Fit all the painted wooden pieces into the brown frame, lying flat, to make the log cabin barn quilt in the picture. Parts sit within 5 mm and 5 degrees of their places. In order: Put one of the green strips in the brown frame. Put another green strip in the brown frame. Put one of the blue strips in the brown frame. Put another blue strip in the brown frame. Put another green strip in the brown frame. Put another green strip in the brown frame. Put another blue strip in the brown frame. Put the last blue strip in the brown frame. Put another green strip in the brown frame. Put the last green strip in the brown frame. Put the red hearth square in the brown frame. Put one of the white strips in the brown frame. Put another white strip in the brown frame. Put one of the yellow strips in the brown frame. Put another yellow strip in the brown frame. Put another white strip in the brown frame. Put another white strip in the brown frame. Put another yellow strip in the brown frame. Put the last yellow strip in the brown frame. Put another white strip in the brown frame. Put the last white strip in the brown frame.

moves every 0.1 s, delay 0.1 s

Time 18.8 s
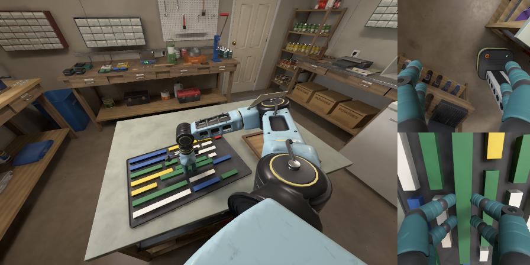C542 R492639336499600500464500593016t519484630i519516630m481516630r481484630e566562335 L371580208500600500568500573112t519566631i519434631m481434631r481566631e403557147 E453542

R569494522500532500500
R573499523500534500500
R573499523500534500500e550490457 Le499500501
R573499523501535500500e545491456
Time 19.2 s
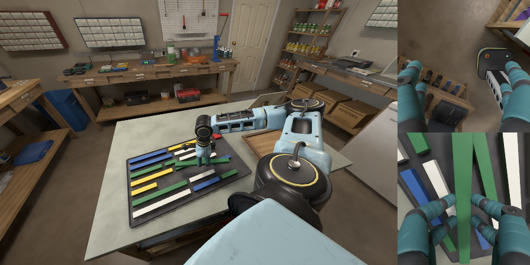C542 R511635343499600501495499600016t519484630i519516630m481516630r481484630e583558325 L371579208500600500568500573112t519566631i519434631m481434631r481566631e402557147 E453542

R573500522501535500500e539492456
R574500522501535500500e534493456
R574500522501535500500e528495459
R574500522501534501500 Le500501501
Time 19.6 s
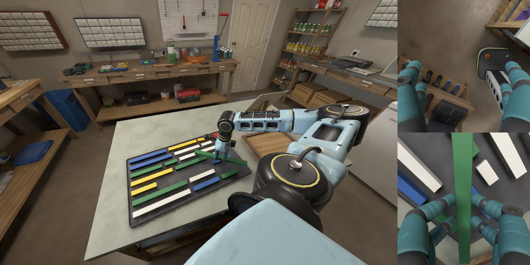C542 R533635350498600502532499595016t519484630i519516630m481516630r481484630e596556311 L370579208500600500568500573112t519566631i519434631m481434631r481566631e402557147 E453542

R573500522501534501500
R574500522501534501500
R574500522500535501500
R574500523501535501500
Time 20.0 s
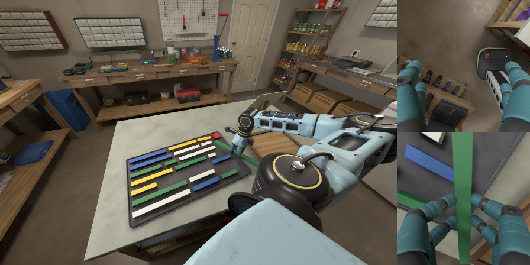C542 R556635357498600503564499577016t519484630i519516630m481516630r481484630e602555299 L370579208500600500568500573112t519566631i519434631m481434631r481566631e402557147 E453542

R573500522501534501500
R571500522501533501500
R560504518501528500500
R546508513501521500500
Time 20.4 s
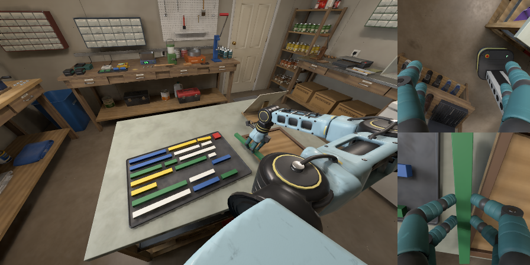C542 R578635364497600504588500548016t519484630i519516630m481516630r481484630e604554295 L370579208500600500568500573112t519566631i519434631m481434631r481566631e402557147 E453542

R528508508501513500500
hold
hold
hold
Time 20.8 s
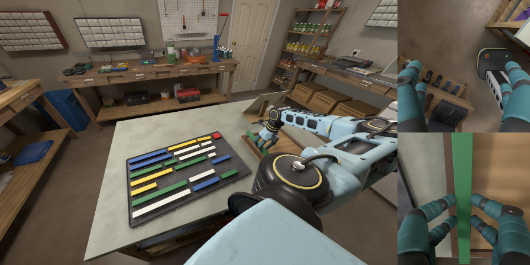C542 R590638368497600505595501530016t519484630i519516630m481516630r481484630e604555295 L370579208500600500568500573112t519566631i519434631m481434631r481566631e402557147 E453542

R500500499500500499500
hold
hold
R500505499
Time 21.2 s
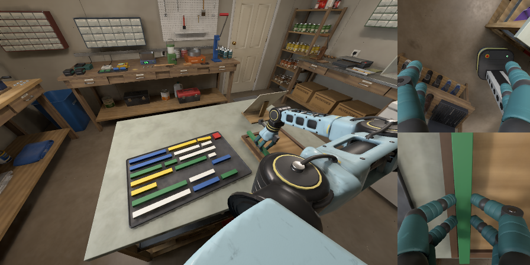C542 R591638368498600505596500530016t519484630i519516630m481516630r481484630e604555295 L370579208500600500568500573112t519566631i519434631m481434631r481566631e402557147 E453542

R500510499
R500512499500501500500
R501511499
R502507496
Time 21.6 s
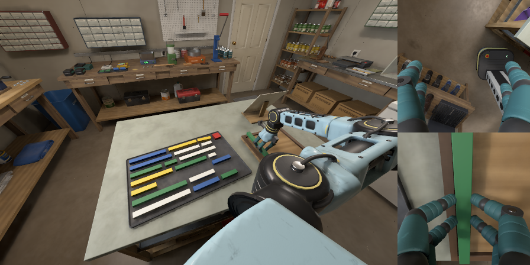C542 R590640368498600505595500530016t519484630i519516630m481516630r481484630e604555296 L370579208500600500568500573112t519566631i519434631m481434631r481566631e402557147 E453542

R503504493
R502502493499500499500
R500502495497500499500
R499503497496500499500
